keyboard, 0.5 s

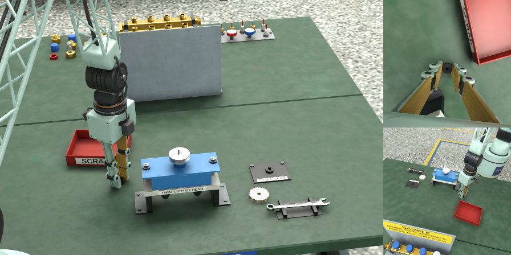R -244 1112 1379, 0 100 0, 48 0 88, 28. Base. Camera 1137, -2 57 82, 100 3 0

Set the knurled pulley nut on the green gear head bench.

> f1 z11
